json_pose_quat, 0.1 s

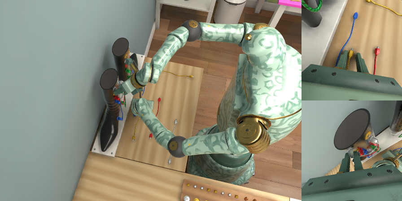R 619 115 336, 66 12 -74, -32 -85 -42, 13. L 536 -27 17, 5 -58 -82, -100 -9 0, 26. Base. Camera 349 730 1459, 9 -47 -88, -97 -22 2
{"right": {"position": [0.619, 0.115, 0.336], "rotation": [0.150, -0.903, 0.232, -0.328], "gripper": 0.013}, "left": {"position": [0.536, -0.027, 0.017], "rotation": [0.204, 0.703, -0.644, 0.224], "gripper": 0.026}, "base": [0.000, 0.000, 0.000]}

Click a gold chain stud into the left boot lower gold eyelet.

{"right": {"position": [0.631, 0.108, 0.336], "rotation": [0.148, -0.900, 0.236, -0.336], "gripper": 0.000}, "left": {"position": [0.538, -0.028, 0.016], "rotation": [0.205, 0.703, -0.644, 0.223], "gripper": 0.000}}
